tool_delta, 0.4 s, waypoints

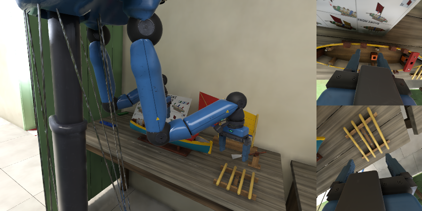R 343 367 686, 14 99 2, 59 -6 -81, 94. L 63 356 1091, 16 98 8, 82 -9 -56, 52. Base. Camera 529, 2 26 96, 100 -7 0

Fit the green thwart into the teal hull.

R500500500500500500500 L523350491507505503500 B500500500
